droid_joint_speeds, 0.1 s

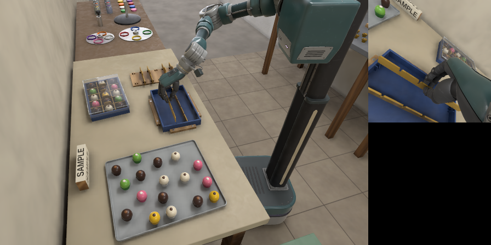R joints 64 31 -87 106 -153 68 -110, 545 31 913, 9 3 -100, 96 26 9, 0, tips 15 40 124, 23 53 125, 6 53 125, -10 42 56, -22 42 51. Torso joints 755. Base. Camera 507 874 1559, -3 -73 -68, -100 3 0

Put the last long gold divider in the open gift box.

[0.00, 0.00, -0.02, -0.03, 0.02, -0.08, -0.07, 1.00, 0.000, 0.000, 0.000, 0.000, 0.000, 0.000, 0.000, 0.000, 0.000, 0.000, 0.000, 0.000, 0.000, 0.000, 0.000, 0.000, 0.000, 0.000, 0.00]
